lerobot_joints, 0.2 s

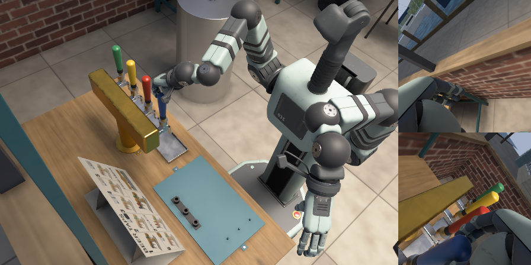R joints 158 7 21 99 74 -37 38, 467 -310 380, 0 0 -100, 15 -99 0, 28, tips 11 18 105, 21 59 106, 5 58 105, -8 36 47. L joints 165 5 18 71 75 -47 -14, 499 304 541, 1 0 -100, -66 -75 0, 81, tips 13 10 103, 18 -89 104, 3 -89 105, -11 -90 102. Torso joints 691. Base. Camera 862 337 1237, -39 -43 -81, -80 60 7
{"right_j1.pos": 158.2, "right_j2.pos": 7.1, "right_j3.pos": 20.9, "right_j4.pos": 99.2, "right_j5.pos": 74.3, "right_j6.pos": -36.8, "right_j7.pos": 38.0, "right_grip.pos": 35, "right_thumb_x.pos": 10.9, "right_thumb_y.pos": 17.8, "right_thumb_z.pos": 104.8, "right_index_x.pos": 20.5, "right_index_y.pos": 59.0, "right_index_z.pos": 105.9, "right_middle_x.pos": 5.0, "right_middle_y.pos": 57.5, "right_middle_z.pos": 105.1, "right_ring_x.pos": -8.3, "right_ring_y.pos": 35.8, "right_ring_z.pos": 46.8, "left_j1.pos": 165.3, "left_j2.pos": 4.9, "left_j3.pos": 17.8, "left_j4.pos": 70.5, "left_j5.pos": 74.8, "left_j6.pos": -46.6, "left_j7.pos": -13.8, "left_grip.pos": 100, "left_thumb_x.pos": 12.6, "left_thumb_y.pos": 10.3, "left_thumb_z.pos": 103.3, "left_index_x.pos": 17.7, "left_index_y.pos": -89.0, "left_index_z.pos": 104.3, "left_middle_x.pos": 3.4, "left_middle_y.pos": -89.5, "left_middle_z.pos": 105.3, "left_ring_x.pos": -10.6, "left_ring_y.pos": -90.1, "left_ring_z.pos": 102.1, "t1.pos": 690.7, "forward.pos": 0.0, "left.pos": 0.0, "turn_left.pos": 0.0}

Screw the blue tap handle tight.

{"right_j1.pos": 159.8, "right_j2.pos": 8.7, "right_j3.pos": 21.4, "right_j4.pos": 101.7, "right_j5.pos": 72.5, "right_j6.pos": -34.4, "right_j7.pos": 36.1, "right_grip.pos": 37, "right_thumb_x.pos": 11.5, "right_thumb_y.pos": 17.3, "right_thumb_z.pos": 105.0, "right_index_x.pos": 20.6, "right_index_y.pos": 60.9, "right_index_z.pos": 105.9, "right_middle_x.pos": 5.0, "right_middle_y.pos": 59.0, "right_middle_z.pos": 105.1, "right_ring_x.pos": -8.3, "right_ring_y.pos": 35.4, "right_ring_z.pos": 47.1, "left_j1.pos": 165.4, "left_j2.pos": 4.9, "left_j3.pos": 17.9, "left_j4.pos": 70.7, "left_j5.pos": 74.9, "left_j6.pos": -46.5, "left_j7.pos": -13.8, "left_grip.pos": 100, "left_thumb_x.pos": 12.6, "left_thumb_y.pos": 10.3, "left_thumb_z.pos": 103.3, "left_index_x.pos": 17.7, "left_index_y.pos": -89.0, "left_index_z.pos": 104.3, "left_middle_x.pos": 3.4, "left_middle_y.pos": -89.5, "left_middle_z.pos": 105.3, "left_ring_x.pos": -10.6, "left_ring_y.pos": -90.1, "left_ring_z.pos": 102.1, "t1.pos": 690.8, "forward.pos": 0.0, "left.pos": 0.0, "turn_left.pos": 0.0}
